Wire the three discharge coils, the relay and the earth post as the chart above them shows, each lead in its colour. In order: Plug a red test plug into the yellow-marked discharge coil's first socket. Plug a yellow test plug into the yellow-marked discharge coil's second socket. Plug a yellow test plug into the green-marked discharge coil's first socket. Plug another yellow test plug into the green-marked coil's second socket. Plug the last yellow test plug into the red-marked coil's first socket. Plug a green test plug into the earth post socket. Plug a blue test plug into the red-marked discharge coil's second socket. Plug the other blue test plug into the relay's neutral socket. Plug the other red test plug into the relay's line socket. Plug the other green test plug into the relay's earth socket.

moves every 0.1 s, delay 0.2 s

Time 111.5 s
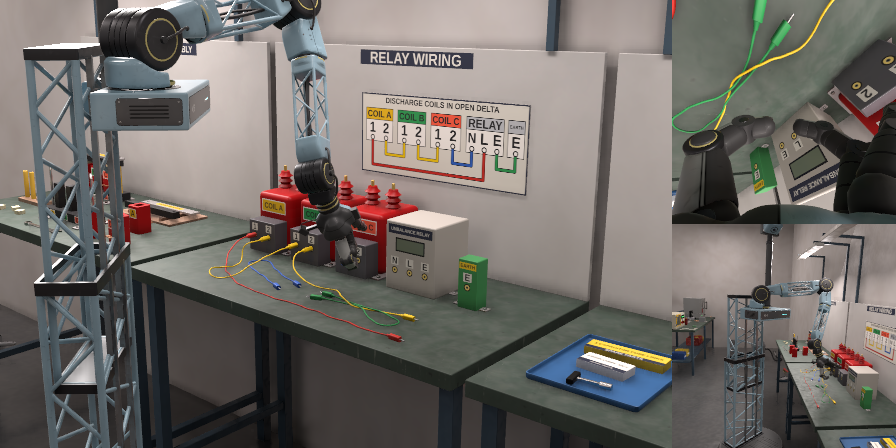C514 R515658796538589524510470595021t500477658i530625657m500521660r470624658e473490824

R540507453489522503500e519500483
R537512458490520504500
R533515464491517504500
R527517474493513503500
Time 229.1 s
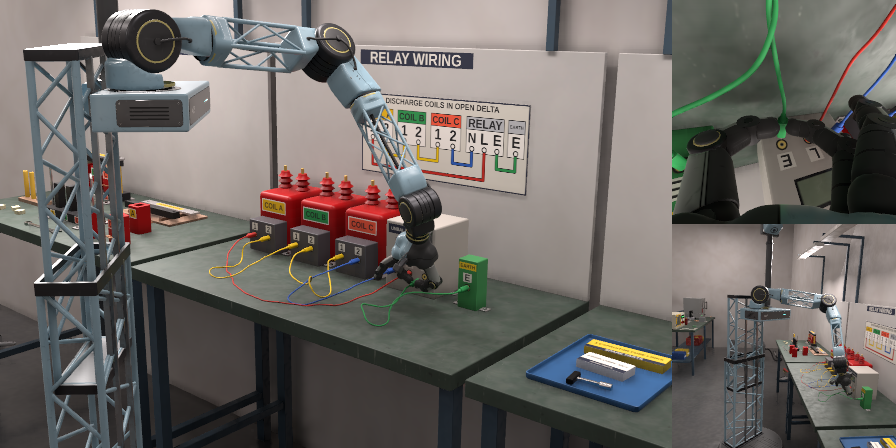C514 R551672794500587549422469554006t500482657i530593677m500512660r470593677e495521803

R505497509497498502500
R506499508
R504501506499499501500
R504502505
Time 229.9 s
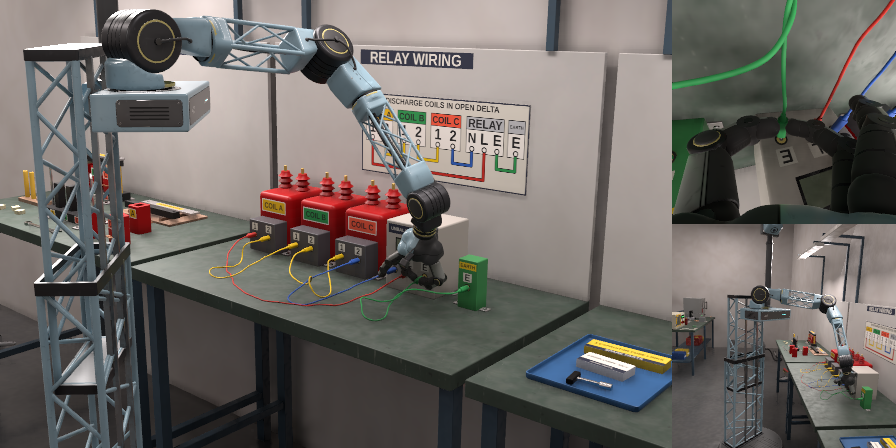C514 R554672799496588546421469552006t500483657i530594677m500512660r470593677e493522805

hold
Rt500510494i500501499m500483490r500501499
Rt500513492m500480487
Rt500515491m500476484
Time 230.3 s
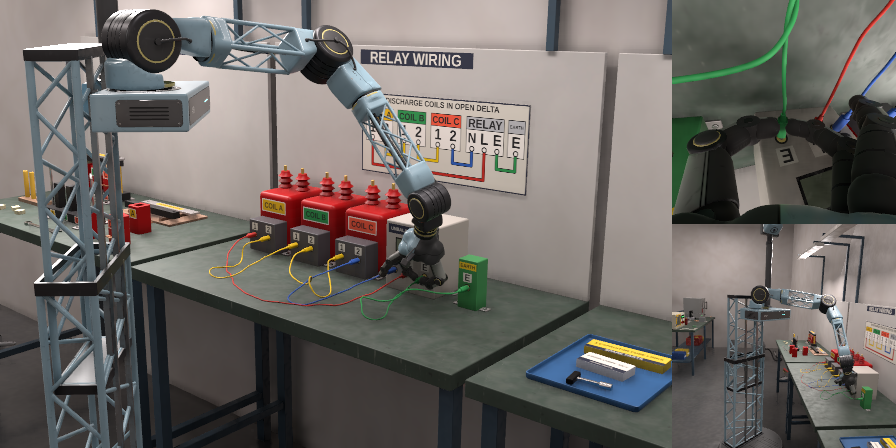C514 R554672799496589546421469553006t500483657i530594677m500512660r470593677e493522805

Rt500518488m500472479
R503499503t500520487m500469477
R504499504t500520486m500468475
R504499504
Rt500520486
hold
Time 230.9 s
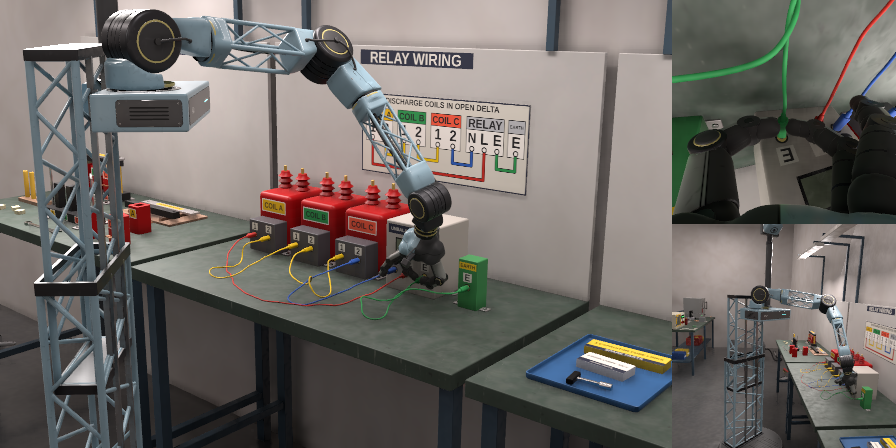C514 R555672800496589546421469553006t500483657i530594676m500512660r470594676e493522805

hold
R503498503t500515491m500475484
Rt500504497m500492496
Rt500499500m500499500
R502499502m500501500
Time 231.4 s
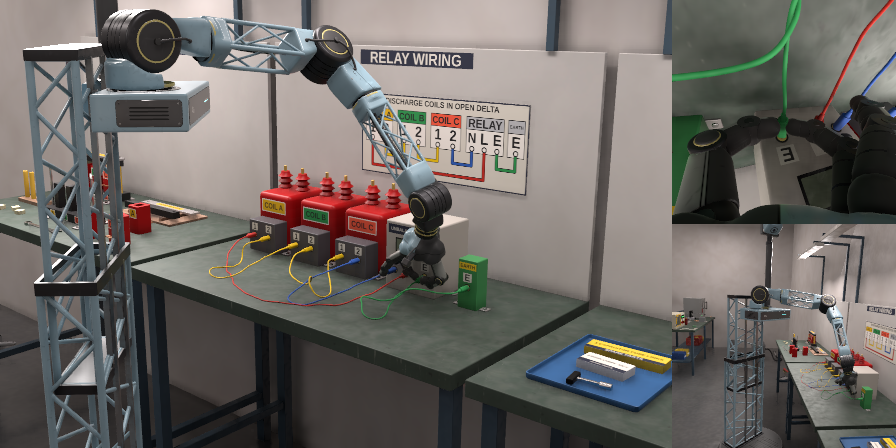C514 R555672800496589546421469553006t500483657i530594676m500512660r470594676e493522805

R500500500501500499500t500499500
R497500497t500498500m500501499
R493501494502499498500t500496500i500502499m500503499r500502499
R490501493503499497500t500496500m500504499
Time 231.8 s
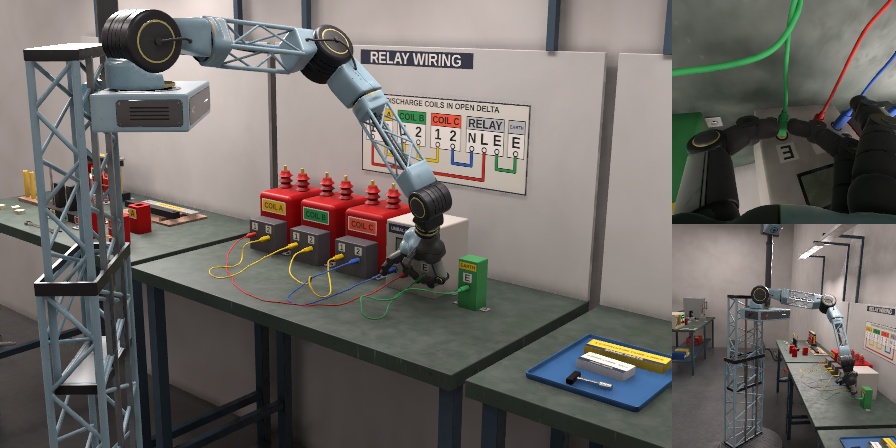C514 R555672800496588547421469552009t500482657i530594676m500514661r470594676e493521805

R490502494503499498500i500505498r500505498
R493502496502499499500t500499500i500509496m500502500r500509496
R496502499
R498501500t500501501i500511494r500511493
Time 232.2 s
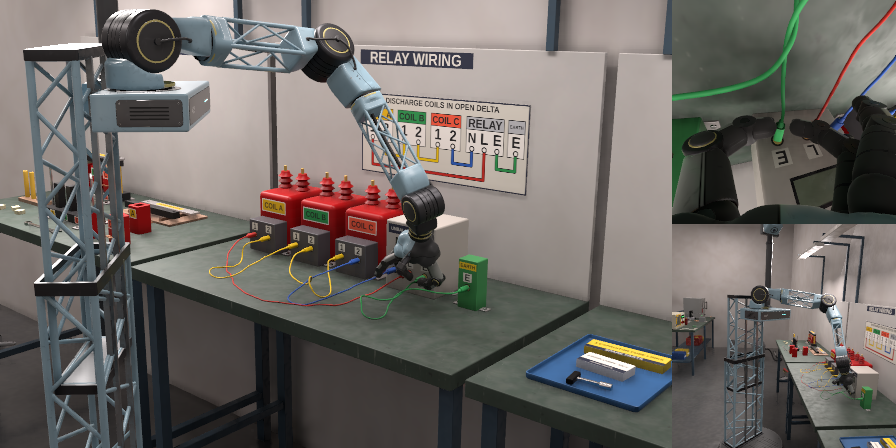C514 R552672798498586550419470550016t500478657i530600674m500518660r470600674e494521804

Rt500502501i500515490r500515490
hold
hold
Rr500503498
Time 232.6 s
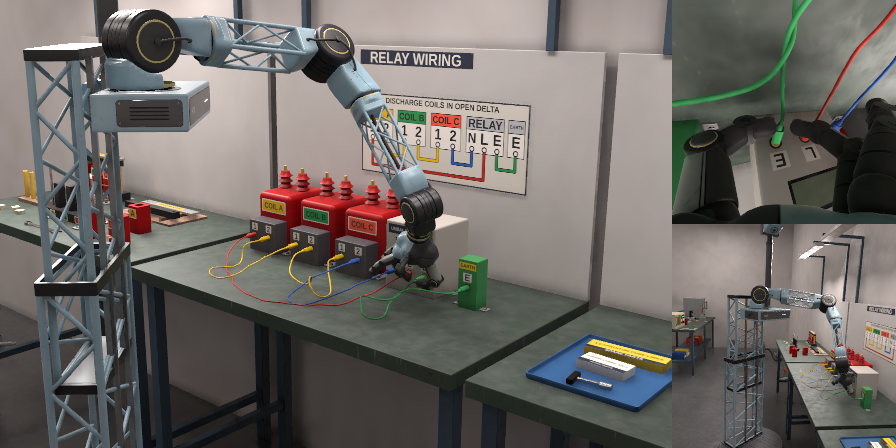C514 R551673798498586550419469550015t500479657i530615665m500518660r470615664e494521804

Rt500502500i500508494m500498500r500508494
Rt500505500m500495500
R501500501t500499500
Rt500498500m500495500
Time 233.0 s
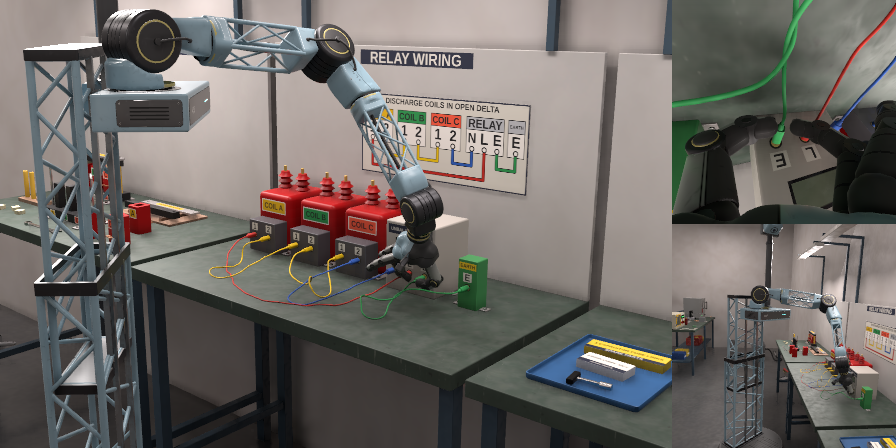C514 R551673798498586550419469550011t500481658i530624658m500516660r470624658e494521804

Rt500498500m500495500
Rm500495500
Rm500495500
R502500502t500507497i500499501m500492495r500499501
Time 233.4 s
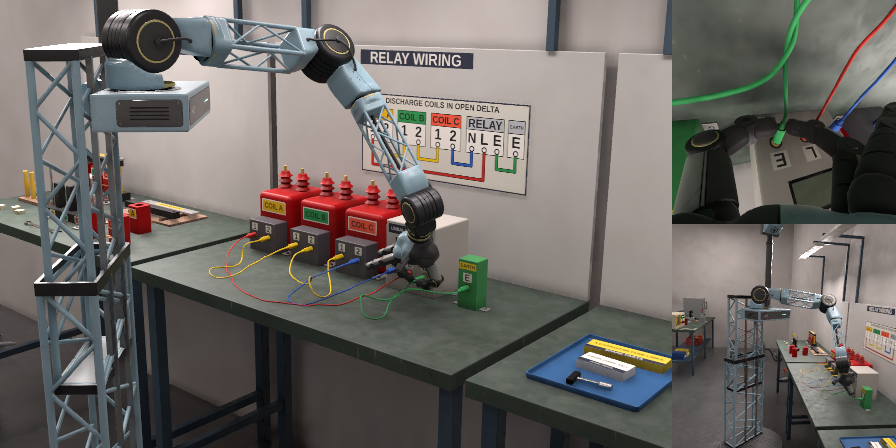C514 R551673798498586550419469550007t500480658i530625657m500510660r470625657e494521804

R503500504t500513493i500495504m500483488r500495504
R504499505t500515492i500491508m500481486r500491508
R505499506t500517491m500476483
R506499508t500519489i500492506m500473480r500492506
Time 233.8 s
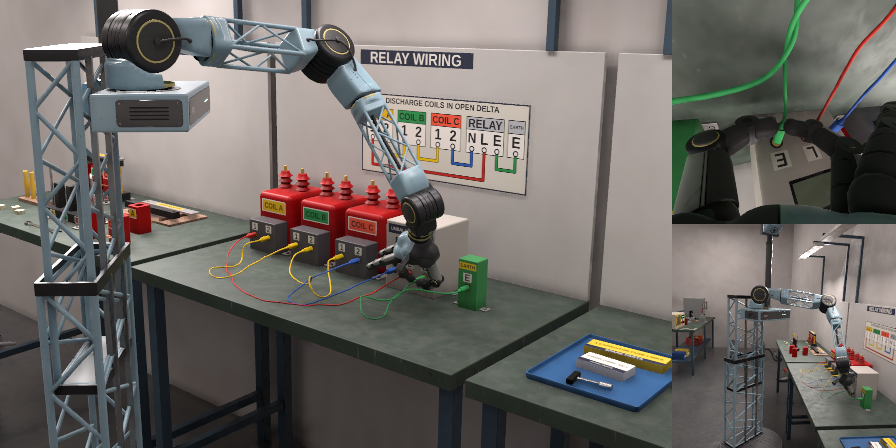C514 R552673799498587550419469550005t500481658i530620661m500509660r470620661e494521804

R506499508t500521487i500492506m500469476r500492506
R508499510t500523485i500492505m500466472r500492505
R507499509t500524485i500493505r500493505
R508499511t500523485i500495503r500495503
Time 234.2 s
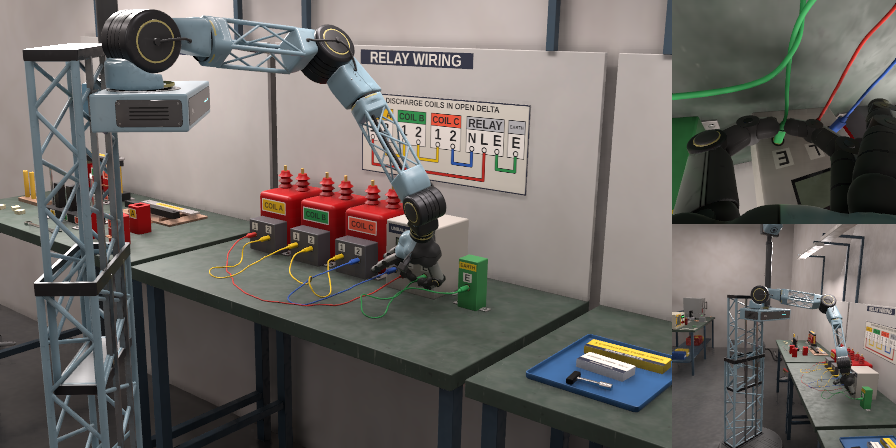C514 R553673799498587550419469550005t500482658i530610669m500510661r470610669e494522803

R510499513t500523485i500496503m500465471r500496502
R510499514501499499500i500499500r500499500
R500500501500500500500i500499500r500497501
R500499501501499499500i500502499r500495502
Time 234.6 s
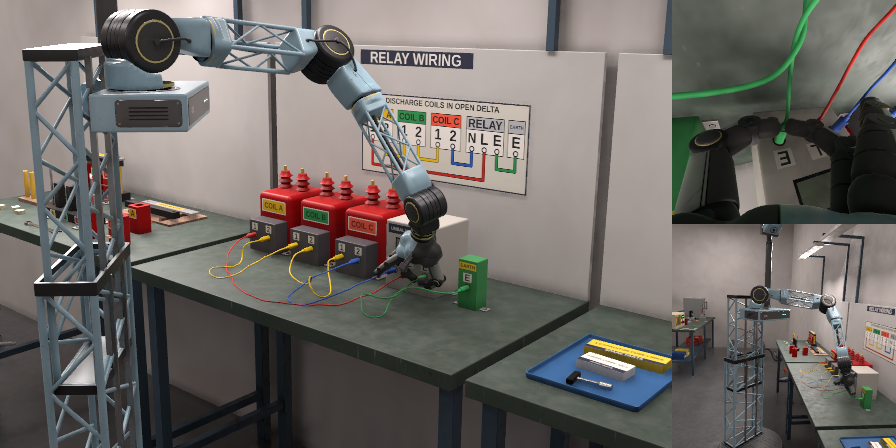C514 R554673800498587550419469551003t500484657i530606672m500510660r470604672e494522803

R500500502500499500500m500465472r500494503
Rr500494503
R501499502
hold
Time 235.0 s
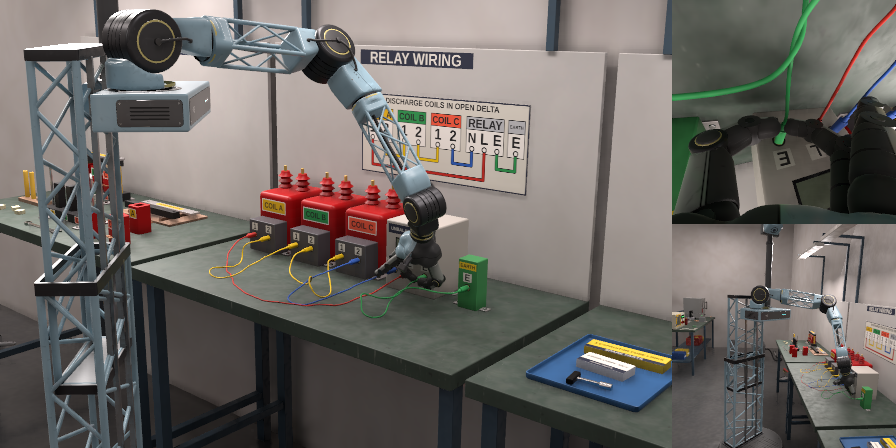C514 R553673800498587550420469551003t500484658i530605672m500510660r470598675e494522804

R501499502501499499500
R500498502
R500498502501499499500
hold
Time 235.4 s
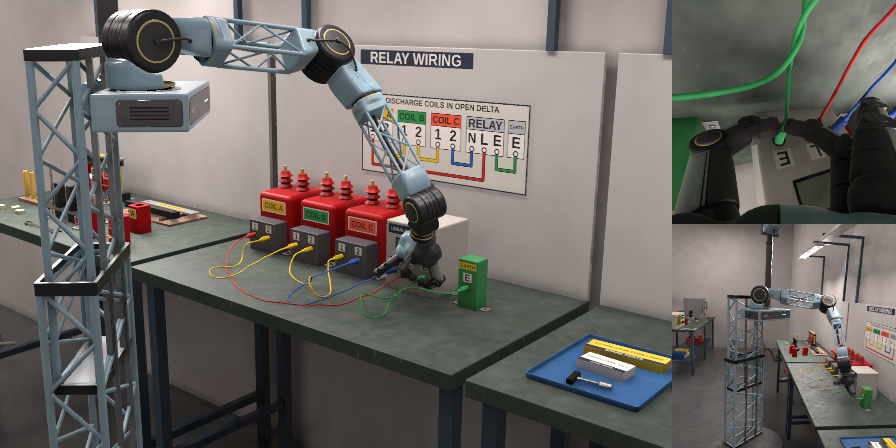C514 R553673800498587550419469551003t500484658i530606672m500509660r470596676e494521803

R500499503
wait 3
R499498502
hold
hold
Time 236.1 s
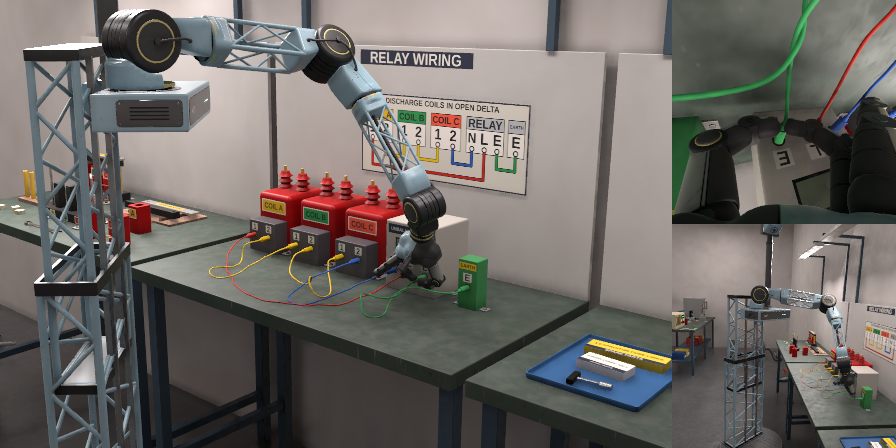C514 R553673800499586550419469551003t500483658i530606672m500509661r470596676e494521803

R499499501
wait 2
Rt500520487i500504497m500470476r500501499
Rt500506495i500510493m500490489r500513493
R500498502t500487499i500517487m500515498r500517490
Rt500480502m500525500r500521487
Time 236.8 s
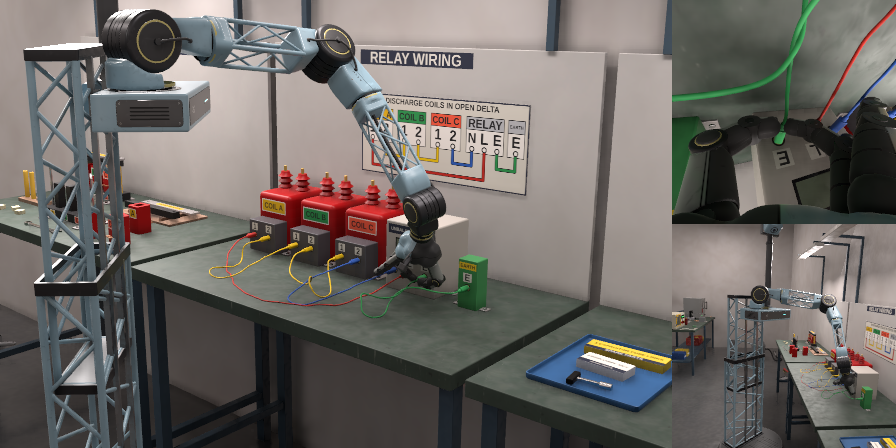C514 R553673800499586550419469550003t500483658i530606671m500509661r470597675e494521803

Rt500478503i500509493m500528502r500517488
R500499499t500487502i500505496m500515501r500512490
R500496496t500495500i500503497m500505500
R498491494m500499500
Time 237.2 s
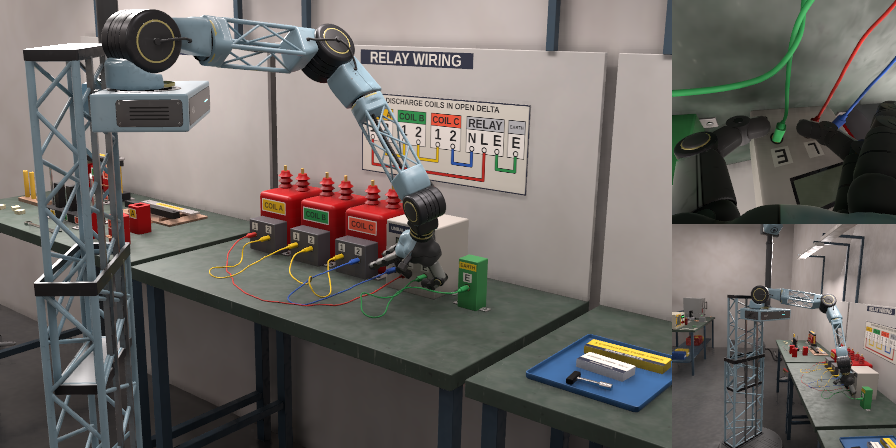C514 R553672800499586551419469550045t500465659i530622660m500534660r470621660e494521804

R496485491t500501499i500503498m500499500r500503497
R493478487500500499500i500504496r500503497
R489470482499501498500i500502498r500503497
R483465478498501496500r500503497
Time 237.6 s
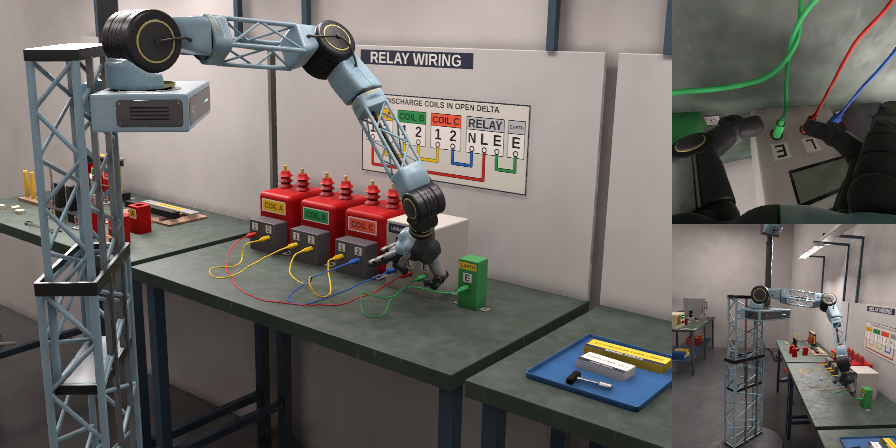C514 R552668797499586550419470550049t500463658i530623658m500535660r470620661e494516804

R477461474498500494500r500503497e489465513
R474459471498500492500r500503497
R472458469497500491500r500503497
R472458468497500491500r500503497
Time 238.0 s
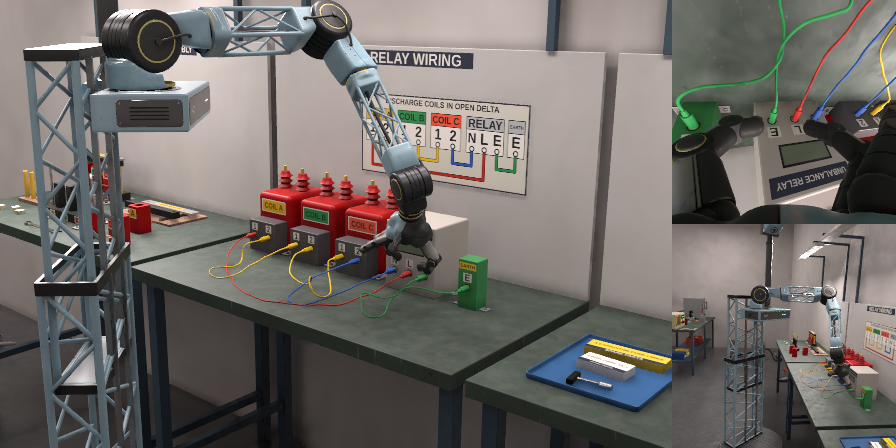C514 R546656789504587549418476551048t500463658i530625657m500535660r470619662e492505807

R471458468497500492500e486468509
R471459469498500492500
R474463472498500492500
R478468475498500493500r500506495
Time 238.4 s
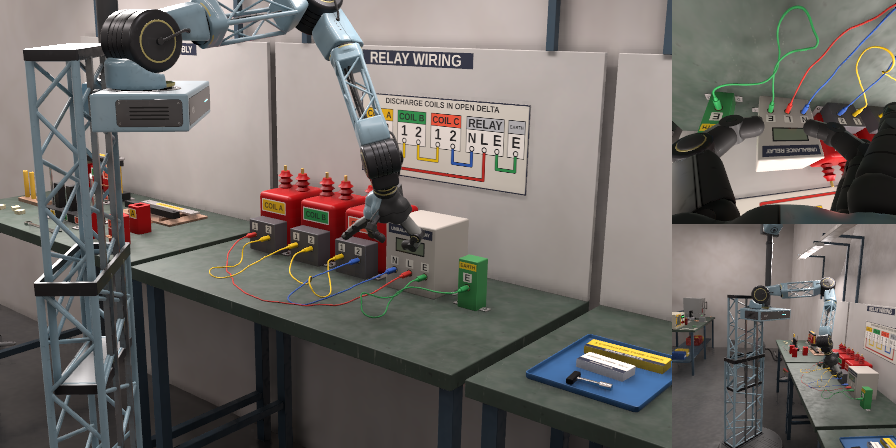C514 R534636775517588545415490552048t500463658i530625657m500535660r470616665e485487812

R484477482498500495500
R490485488499500497500
R496494495r500505496
Rr500505496
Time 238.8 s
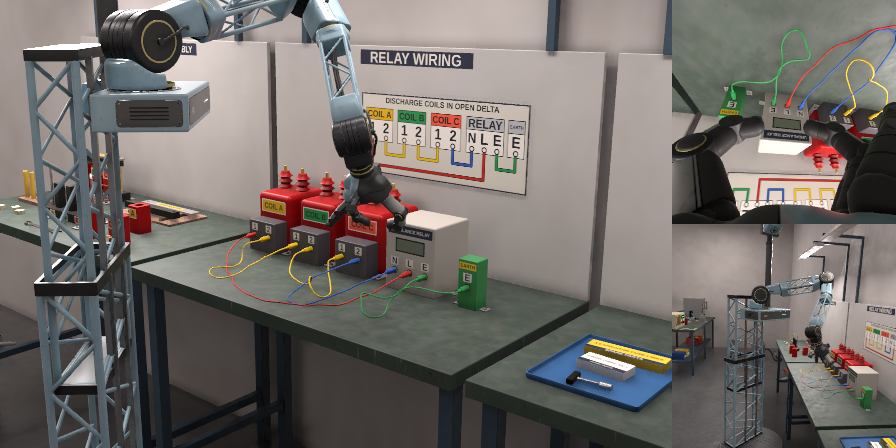C514 R526625766525587543415499553048t500463658i530625657m500535660r470617663e483480812

R500500500500500500500r500505496
Rr500504496
hold
Rr500503497
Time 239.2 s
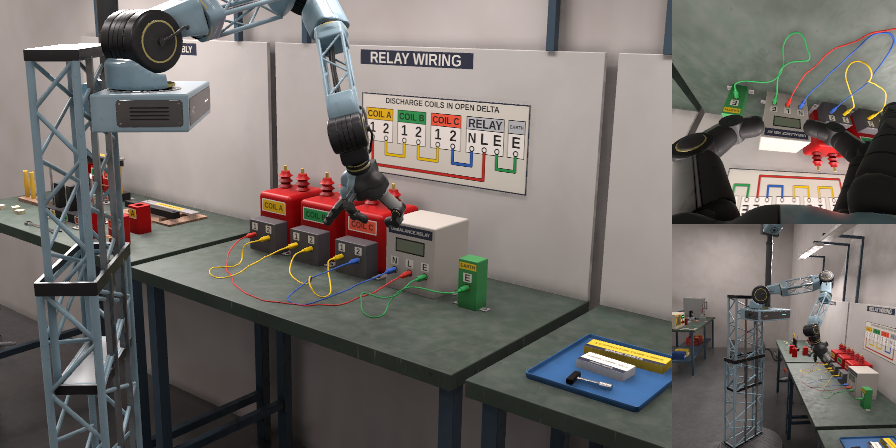C514 R525623765526587542415500552048t500463658i530625657m500535660r470622659e483479812

hold
Rr500505496
hold
Rr500502498
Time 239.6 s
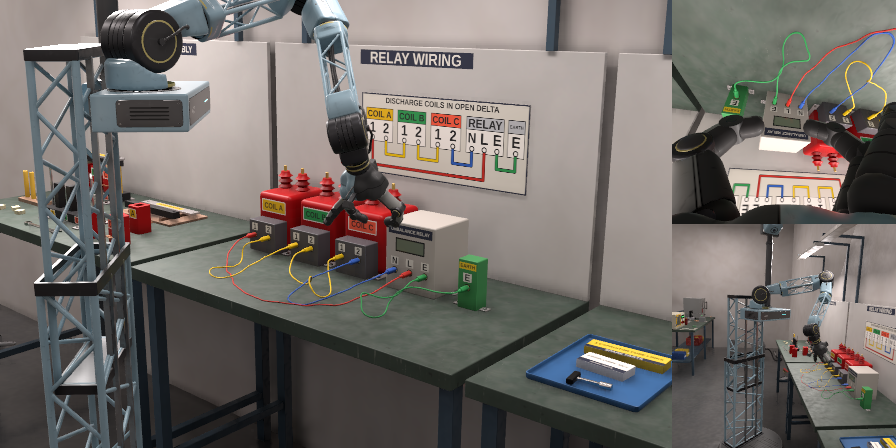C514 R525623765526587542415500553048t500463658i530625657m500535660r470622659e483479812

hold
hold
hold
hold
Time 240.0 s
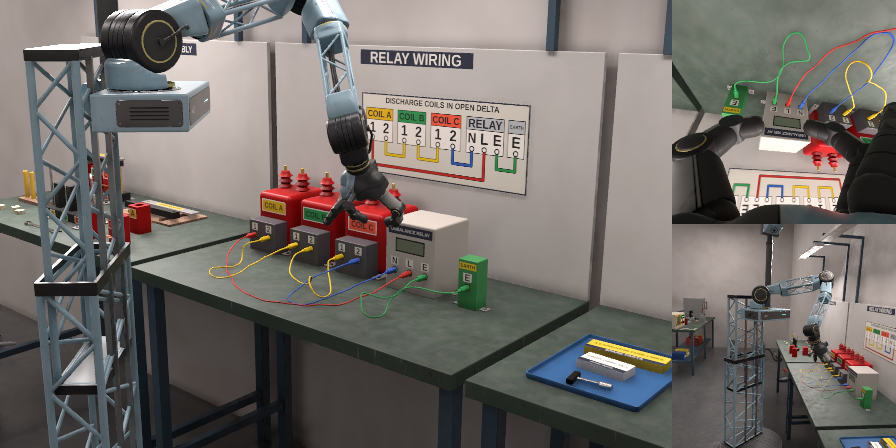C514 R525623765526587542415500553048t500463658i530625657m500535660r470625657e483479812

hold
hold
hold
hold
